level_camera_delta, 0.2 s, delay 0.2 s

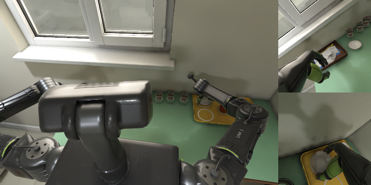R 362 792 697, -3 100 9, 88 -2 47, 75, tips 15 0 125, 24 91 125, 6 89 125, -10 43 56, -22 42 51. L -318 639 581, 12 99 -1, -23 2 -97, 21, tips 15 -29 124, 23 -65 126, 7 -65 125, -10 -40 66, -21 -39 60. Base. Camera 819, -3 71 70, 100 5 0

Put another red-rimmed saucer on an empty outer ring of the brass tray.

R500500500500500500502t500498500i500502500m500502500r500500500l500500500 L500500500500500500499t500501500i500499500m500500500r500500500l500500500 B500500500
